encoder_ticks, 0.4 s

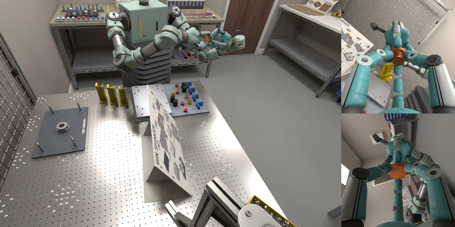R joints 75 17 -43 84 -92 73 -12, 555 86 387, 0 98 -21, -67 -16 -73, 28, tips 0 -22 146, 19 11 146, -19 11 146. L joints 51 17 1 82 -94 100 -98, 555 118 380, 0 -97 25, -35 23 91, 21, tips 0 19 146, 16 -10 146, -16 -9 146. Torso joints 325. Base. Camera 1252 -613 767, -59 43 -69, 54 84 6
2897,2242,1564,3001,1003,2884,1913,28,0,-22,146,19,11,146,-19,11,146,2630,2237,2061,2986,976,3189,936,21,0,19,146,16,-10,146,-16,-9,146,325,0,0,2048

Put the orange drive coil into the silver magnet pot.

2897,2242,1565,3002,1004,2884,1913,13,0,-8,141,3,2,138,-3,2,138,2630,2238,2061,2986,976,3189,935,35,0,26,146,21,-13,146,-22,-13,146,325,0,0,2048
